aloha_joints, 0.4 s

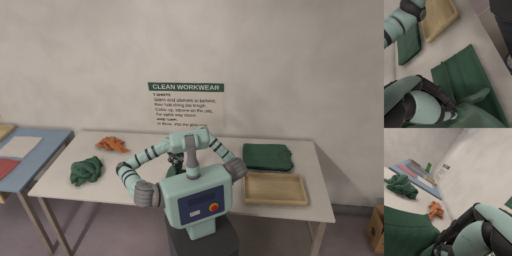R joints 44 31 -14 102 75 -78 29, 569 -107 263, 21 37 -90, 77 50 39, 0, tips 14 27 104, 18 38 104, 3 36 104. L joints 77 31 -52 117 113 -119 41, 369 -2 262, 21 37 -90, -4 93 37, 0, tips 13 -41 104, 18 -52 105, 4 -50 105. Torso joints 289. Base. Camera -988 320 1449, 79 -26 -55, -35 -93 -6
[1.342, 0.534, -0.907, 2.048, 1.969, -2.072, 0.712, 0.00, 0.013, -0.041, 0.104, 0.018, -0.052, 0.105, 0.004, -0.050, 0.105, 0.769, 0.541, -0.248, 1.776, 1.309, -1.362, 0.506, 0.00, 0.014, 0.027, 0.104, 0.018, 0.038, 0.104, 0.003, 0.036, 0.104, 0.289, 0.000, 0.000, 0.000]

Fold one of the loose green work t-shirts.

[1.330, 0.545, -0.898, 2.050, 1.969, -2.070, 0.698, 0.00, 0.019, -0.079, 0.078, 0.017, -0.026, 0.091, 0.005, -0.034, 0.097, 0.778, 0.533, -0.256, 1.765, 1.300, -1.363, 0.509, 0.00, 0.018, 0.067, 0.081, 0.013, 0.014, 0.087, 0.006, 0.024, 0.096, 0.289, -0.024, -0.042, 0.001]
